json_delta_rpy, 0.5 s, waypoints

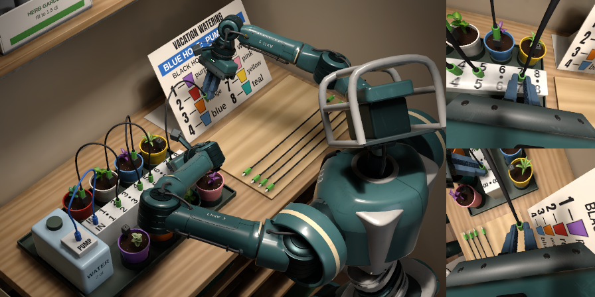R 644 -124 193, 6 39 -92, 99 -13 1, 14. L 578 86 106, 74 -7 -67, -8 -100 1, 14. Base. Camera -446 1020 1488, 48 -54 -69, -74 -67 1

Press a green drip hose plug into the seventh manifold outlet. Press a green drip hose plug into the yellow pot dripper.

{"right": {"position": {"x": -0.2, "y": 0.4, "z": 0.4}, "grip": 0.00}, "left": {"position": {"x": -0.7, "y": 0.6, "z": 1.0}, "grip": 0.26}}
